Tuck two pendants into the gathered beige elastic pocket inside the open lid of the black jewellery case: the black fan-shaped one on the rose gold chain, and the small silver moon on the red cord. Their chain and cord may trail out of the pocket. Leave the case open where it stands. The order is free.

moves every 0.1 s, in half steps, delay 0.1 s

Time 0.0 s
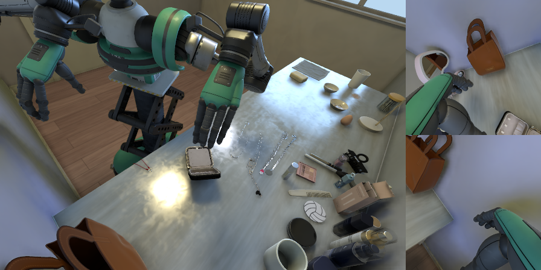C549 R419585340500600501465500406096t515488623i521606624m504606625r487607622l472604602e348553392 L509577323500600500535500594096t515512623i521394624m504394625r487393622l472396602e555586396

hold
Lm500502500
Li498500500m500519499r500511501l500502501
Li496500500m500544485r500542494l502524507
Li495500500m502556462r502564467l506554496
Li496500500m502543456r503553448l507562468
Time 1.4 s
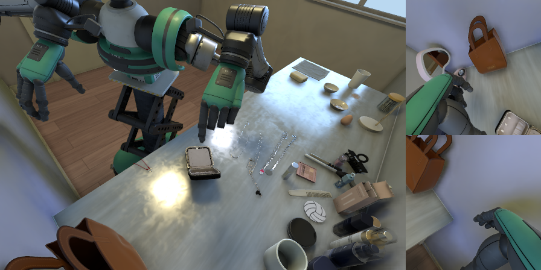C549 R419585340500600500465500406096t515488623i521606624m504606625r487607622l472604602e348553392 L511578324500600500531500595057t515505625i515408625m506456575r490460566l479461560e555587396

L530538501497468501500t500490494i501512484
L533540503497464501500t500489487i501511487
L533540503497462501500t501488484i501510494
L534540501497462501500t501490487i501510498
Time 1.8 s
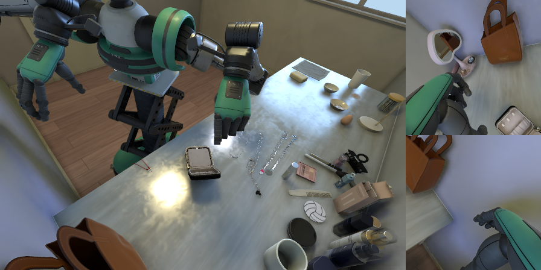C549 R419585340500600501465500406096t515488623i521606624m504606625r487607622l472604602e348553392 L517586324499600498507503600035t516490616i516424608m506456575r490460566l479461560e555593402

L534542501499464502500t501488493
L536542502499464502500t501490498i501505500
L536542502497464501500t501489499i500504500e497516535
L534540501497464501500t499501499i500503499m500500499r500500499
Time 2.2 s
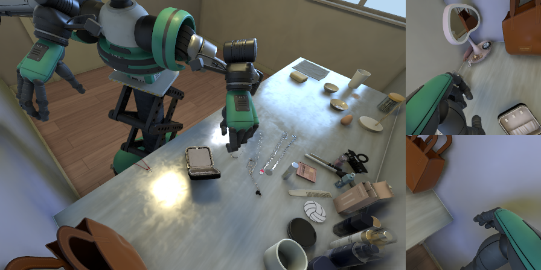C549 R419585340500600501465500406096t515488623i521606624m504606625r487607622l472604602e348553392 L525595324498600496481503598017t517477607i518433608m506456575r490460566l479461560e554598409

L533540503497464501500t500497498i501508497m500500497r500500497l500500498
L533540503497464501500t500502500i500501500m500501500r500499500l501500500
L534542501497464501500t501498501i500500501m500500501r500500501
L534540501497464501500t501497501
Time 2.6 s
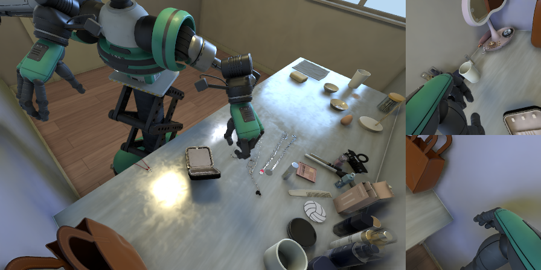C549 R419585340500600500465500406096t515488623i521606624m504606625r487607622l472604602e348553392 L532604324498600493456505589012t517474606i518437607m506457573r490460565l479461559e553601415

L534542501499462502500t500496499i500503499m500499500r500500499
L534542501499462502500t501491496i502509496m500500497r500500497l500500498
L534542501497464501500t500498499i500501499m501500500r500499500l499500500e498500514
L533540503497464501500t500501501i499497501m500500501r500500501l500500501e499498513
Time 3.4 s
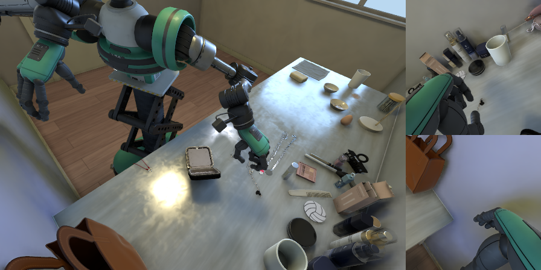C549 R419585340500600500465500406096t515488623i521606624m504606625r487607622l472604602e348553392 L547622324500599490416505554010t518471606i518436607m506456574r490460566l478461560e551604420

L534540501499462502500
L534540501497464501500e501500492
L534540501497464501500e501500492
L533540503497464501500e501500487
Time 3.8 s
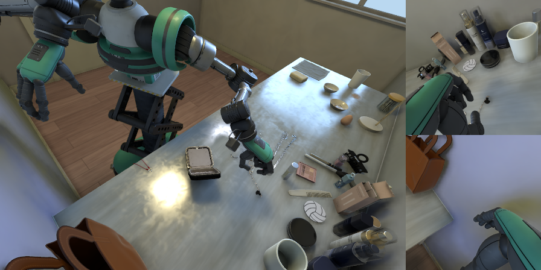C549 R419585340500600500465500406096t515488623i521606624m504606625r487607622l472604602e348553392 L554631324501599488405505529010t518471606i518436607m506456574r490460566l478461559e551604418

L534540501497464501500
L534542501499464502500
L534540501499464504500
L532536502497466501500
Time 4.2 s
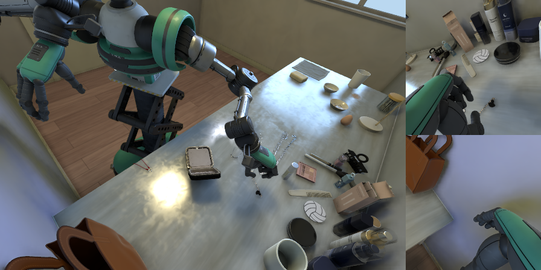C549 R419585340500600500465500406096t515488623i521606624m504606625r487607622l472604602e348553392 L561640324503599488400503503010t518471606i518436607m506456574r490460566l478461559e551605415

L525530502497474501500
L517522500500480500500
L511512500500488500500
hold
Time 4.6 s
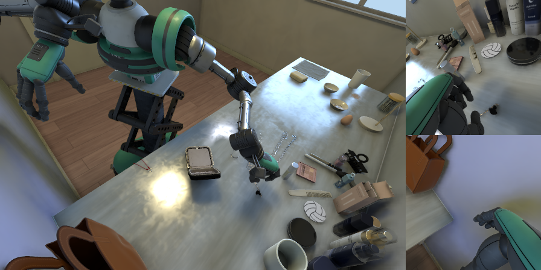C549 R419585340500600500465500406096t515488623i521606624m504606625r487607622l472604602e348553392 L566646325505599487401503485010t518471606i518436607m506456574r490460566l478461559e550607412

hold
L499502502
L500514500500498500500
L500528500499496502500
L501538498499496502500e498502499
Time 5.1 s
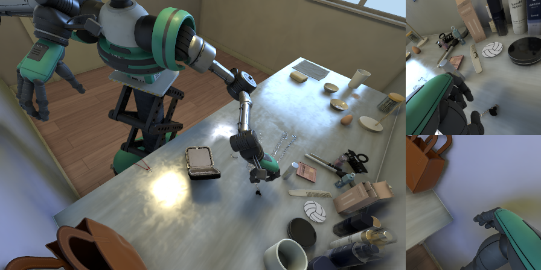C549 R419585340500600500465500406096t515488623i521606624m504606625r487607622l472604602e348553392 L567647325505599487401503484010t518471606i518436607m506456574r490460566l478461559e549607411

L501542498499496502500
L501534498
L499524497
L499510497
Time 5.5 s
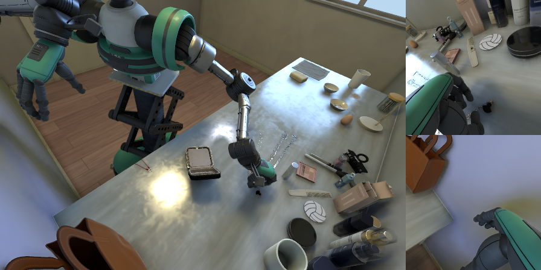C549 R419585340500600500465500406096t515488623i521606624m504606625r487607622l472604602e348553392 L567655324504599487402501481010t518471606i518436607m506456574r490460566l478461559e549608411

hold
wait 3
L500500500
L500502500
hold
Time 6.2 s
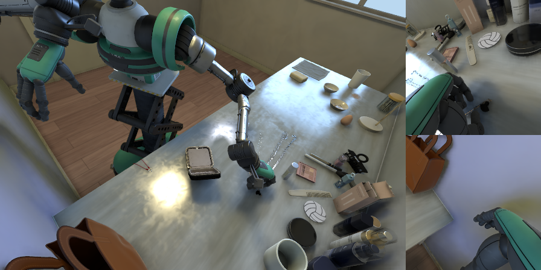C549 R419585340500600500465500406096t515488623i521606624m504606625r487607622l472604602e348553392 L567656324504599487402501481010t518471606i518436607m506456574r490460566l478461559e549609411

L500502500
L500502500
L500502500
hold
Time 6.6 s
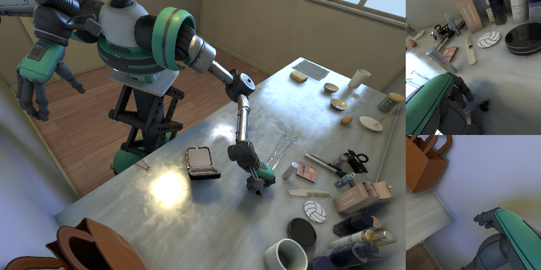C549 R419585340500600500465500406096t515488623i521606624m504606625r487607622l472604602e348553392 L567657324504599487402501481010t518471606i518436607m506456574r490460566l478461559e548609411

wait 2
L500500500
L500502500
hold
L500502500
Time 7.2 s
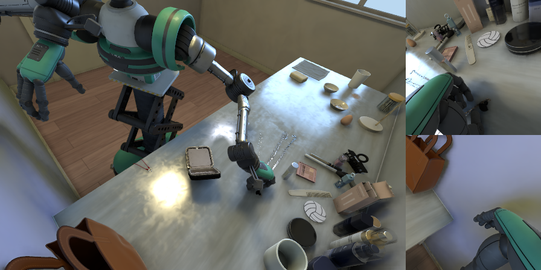C549 R419585340500600500465500406096t515488623i521606624m504606625r487607622l472604602e348553392 L567658324504599487402501481010t518471606i518436607m506456574r490460566l478461559e548609411

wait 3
L500500500
hold
L500502500
L500502500
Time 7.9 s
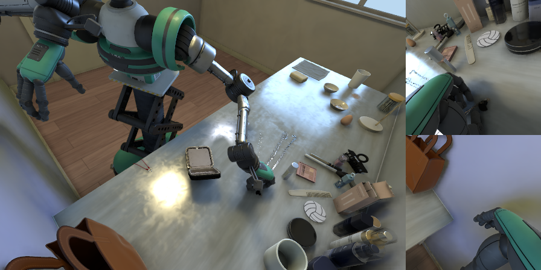C549 R419585340500600500465500406096t515488623i521606624m504606625r487607622l472604602e348553392 L567658324504599487402501481010t518471606i518436607m506456574r490460566l478461559e548609411

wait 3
L500502500
hold
Lt500500501
hold
hold
Lt500495500i501505500
hold
hold
L502502501i500505500
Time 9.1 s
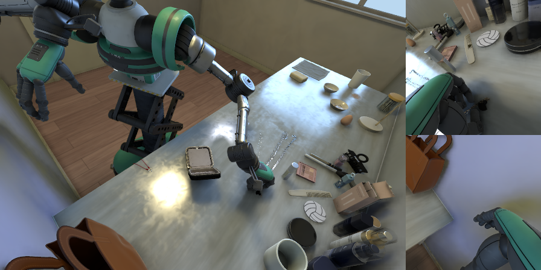C549 R419585340500600500465500406096t515488623i521606624m504606625r487607622l472604602e348553392 L567658323504599487402501481004t518467606i518440608m506456574r490460566l478461559e548609410

hold
Lt500498500i500505500
Lt500498500i501505500
Lt500497500
Lt500497500i501504500
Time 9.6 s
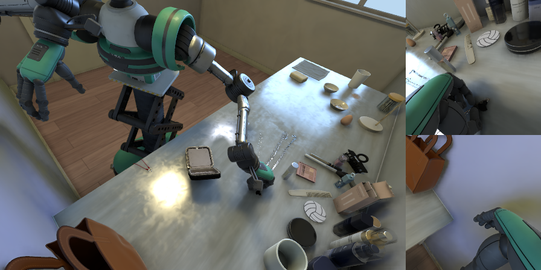C549 R419585340500600500465500406096t515488623i521606624m504606625r487607622l472604602e348553392 L567658324504599487402501481000t518464606i519445608m506456574r490460566l478461559e548609410

Lt500497501i500504500
L500502500t500497501i500504500
Lt500497500i500504499
Lt500496500
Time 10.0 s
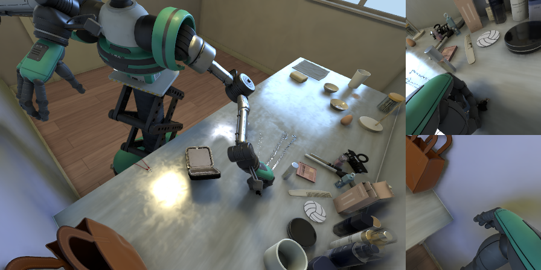C549 R419585340500600500465500406096t515488623i521606624m504606625r487607622l472604602e348553392 L567658324504599487402501481000t518462606i519449608m506456574r490460566l478461559e548609410

Lt500496500
L502502501t500501500i500501499
L502502501t501498499i501503498m500500499r500500499
Lt501497498i501504497m500500497r500500497l501500497
hold
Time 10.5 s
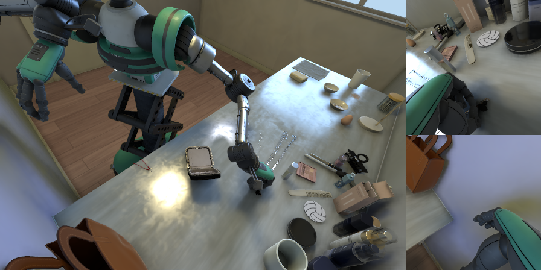C549 R419585340500600500465500406096t515488623i521606624m504606625r487607622l472604602e348553392 L567658324504599487402501481000t518461606i520450608m506456574r490460566l478461559e548609411

Lm500500497r500500497
Lm500500497r500500497l500500498
Lm500500497l500499498
Lm500500497r500499498
Lm500500497r500499498l500499498
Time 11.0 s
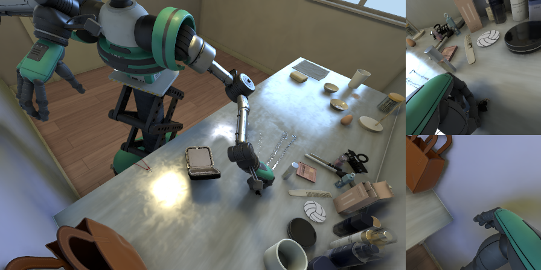C549 R419585340500600500465500406096t515488623i521606624m504606625r487607622l472604602e348553392 L567658324504599487402501481000t518461606i520450607m506456569r490460561l479460555e548609411

hold
Lr500499498
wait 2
L500496500
L500490500
L500480500
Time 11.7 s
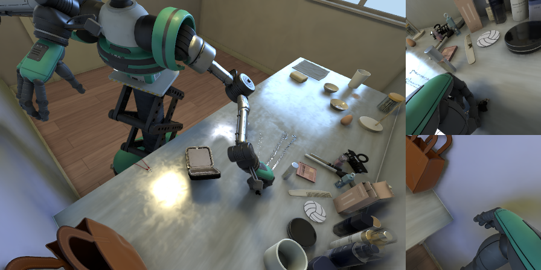C549 R419585340500600500465500406096t515488623i521606624m504606625r487607622l472604602e348553392 L567658324504599487402501481000t518461606i520450607m506456566r490458559l478460554e548609411

L500472500t500498499i500503498r500500501
L500462500m500500501l500500501
L500454500
L500448500
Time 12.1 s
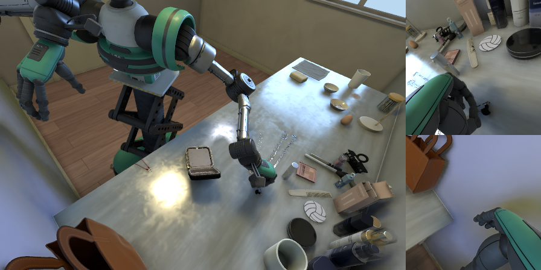C549 R419585340500600501465500406096t515488623i521606624m504606625r487607622l472604602e348553392 L567652324504599487402501481000t518461606i519450607m506456566r490459559l478460554e549608411

L500450500m500500501r500500501
L500466500
hold
hold
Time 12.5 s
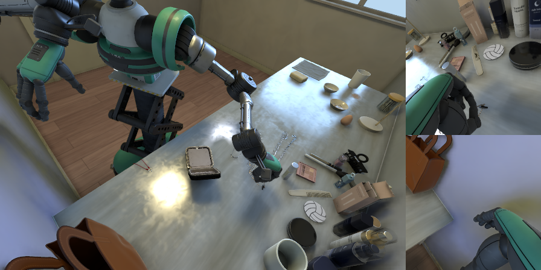C549 R419585340500600500465500406096t515488623i521606624m504606625r487607622l472604602e348553392 L567643324504599487402501481000t518461606i519450607m506456567r490459560l478460554e549607410

hold
hold
hold
hold
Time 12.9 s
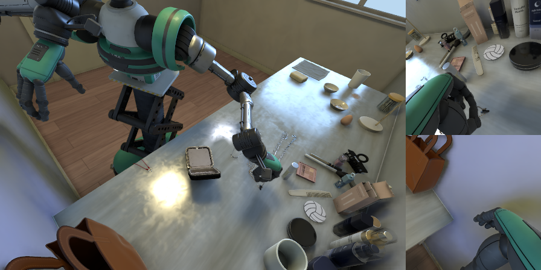C549 R419585340500600501465500406096t515488623i521606624m504606625r487607622l472604602e348553392 L567643324504599487402501481000t518461606i519450607m506456567r490459560l478460555e549607410

hold
hold
hold
hold
